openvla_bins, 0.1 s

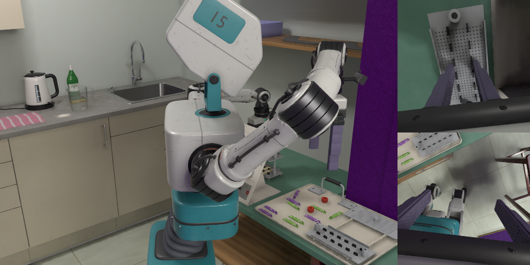R 322 56 1049, 2 94 34, 6 34 -94, 128. L 288 79 1878, 3 94 34, -81 22 -54, 37. Base. Camera 821, -2 -94 -34

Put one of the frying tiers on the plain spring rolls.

128 128 128 128 128 128 255 128 134 130 128 128 128 0 128 128 128
